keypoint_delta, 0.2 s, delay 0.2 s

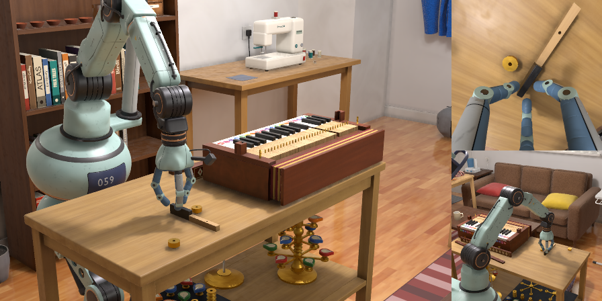R -127 564 1384, 0 100 0, -68 0 -73, 29, tips 0 -22 147, 19 11 147, -20 12 147. Base. Camera 602, 0 30 95, 100 1 0

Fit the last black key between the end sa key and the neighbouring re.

R499511501498500496504500502i500500500m500500500 B500500500
